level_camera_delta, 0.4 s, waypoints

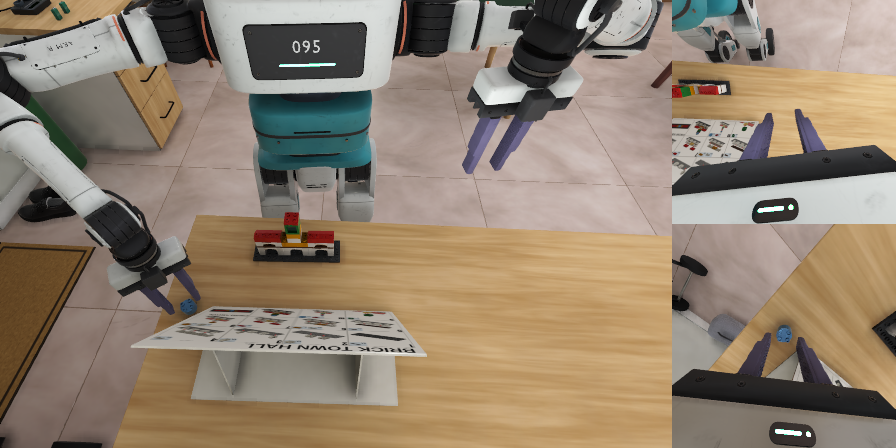R -338 692 259, 8 99 -13, 84 0 54, 48. L 261 402 402, 0 100 0, 99 0 16, 41. Base. Camera 741, 1 83 56, 100 -1 0

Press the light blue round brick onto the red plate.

R500528501500500500500 L500500500500500500500 B500500500
